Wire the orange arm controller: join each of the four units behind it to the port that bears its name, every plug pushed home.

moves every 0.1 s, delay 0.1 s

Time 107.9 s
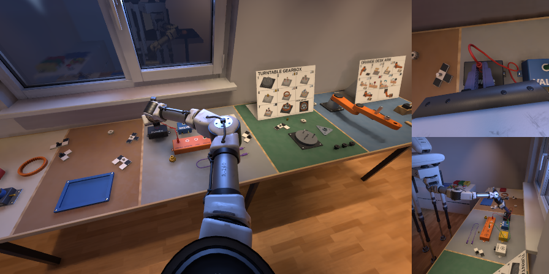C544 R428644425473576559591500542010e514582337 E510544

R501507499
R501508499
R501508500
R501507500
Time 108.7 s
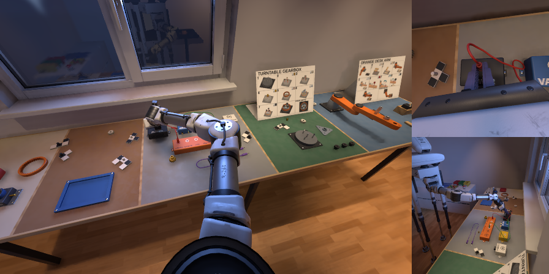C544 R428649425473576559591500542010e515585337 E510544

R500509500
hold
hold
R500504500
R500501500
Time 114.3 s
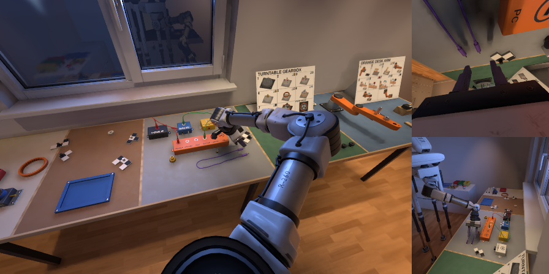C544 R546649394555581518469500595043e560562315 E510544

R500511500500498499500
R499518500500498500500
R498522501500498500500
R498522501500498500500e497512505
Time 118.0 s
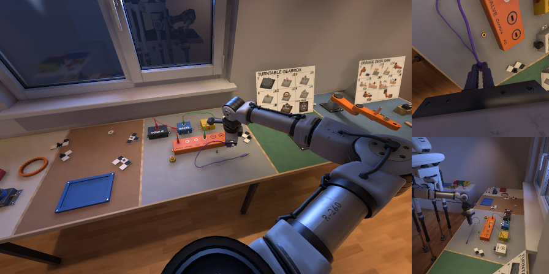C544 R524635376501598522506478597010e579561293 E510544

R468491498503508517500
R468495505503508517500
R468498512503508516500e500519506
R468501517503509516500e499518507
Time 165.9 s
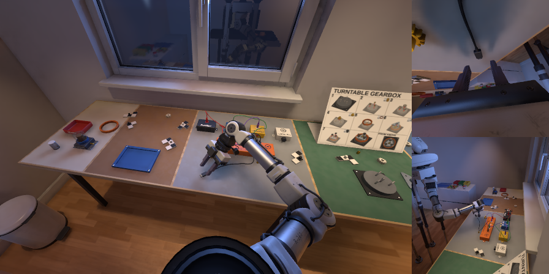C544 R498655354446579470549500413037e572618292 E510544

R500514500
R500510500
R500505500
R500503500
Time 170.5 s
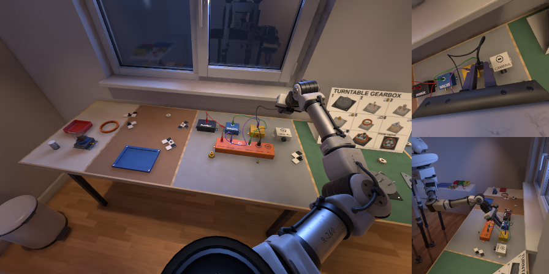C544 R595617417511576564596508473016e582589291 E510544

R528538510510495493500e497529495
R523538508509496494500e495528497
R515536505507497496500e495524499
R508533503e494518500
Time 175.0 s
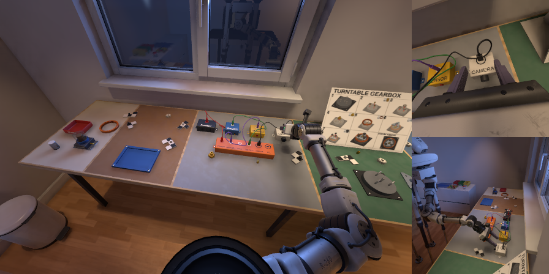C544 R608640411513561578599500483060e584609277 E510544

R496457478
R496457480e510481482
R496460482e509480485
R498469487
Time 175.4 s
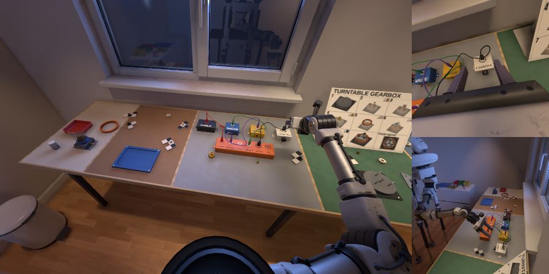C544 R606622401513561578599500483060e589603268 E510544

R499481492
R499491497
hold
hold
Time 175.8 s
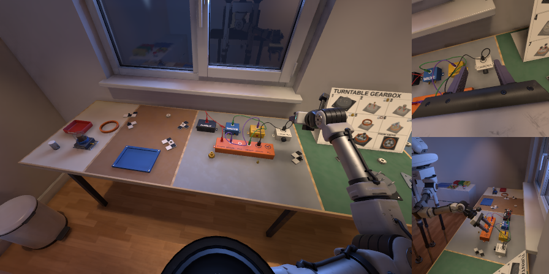C544 R606615398513561578599500483060e590599264 E510544

R500500500
hold
hold
hold
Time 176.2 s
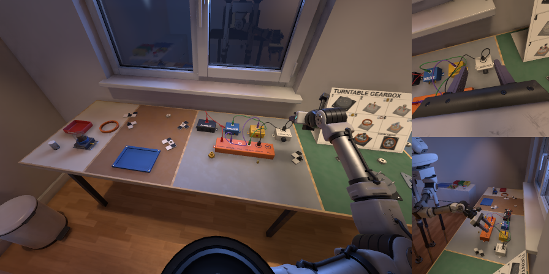C544 R606615398513561578599500483060e590599264 E510544

hold
hold
hold
hold
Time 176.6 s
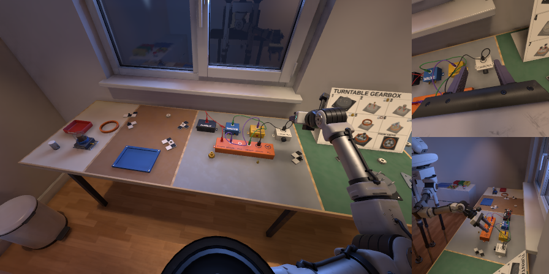C544 R606615398513561578599500483060e590599264 E510544

done
